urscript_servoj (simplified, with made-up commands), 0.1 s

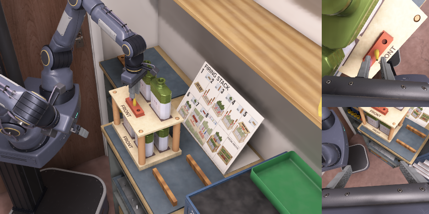R joints -9 -3 -33 81 13 100 -102, 349 -340 439, 10 54 -84, 98 -18 0, 110. L joints -33 34 -5 82 -15 77 14, 460 30 297, -3 1 -100, -35 -94 0, 22. Torso joints 567. Base. Camera 789 -1114 1300, -14 73 -67, 98 20 1
right: servoj([-0.1604, -0.0451, -0.5807, 1.4158, 0.2205, 1.7510, -1.7859])
right: rq_move(0)
left: servoj([-0.5841, 0.5856, -0.0795, 1.4240, -0.2596, 1.3446, 0.2453])
left: rq_move(203)
set_torso([0.567])
set_base([0.000, 0.000, 0.0000])

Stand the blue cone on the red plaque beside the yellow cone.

left: servoj([-0.5908, 0.5016, -0.0896, 1.3753, -0.2549, 1.4716, 0.2584])
set_base([0.000, 0.000, 0.0001])
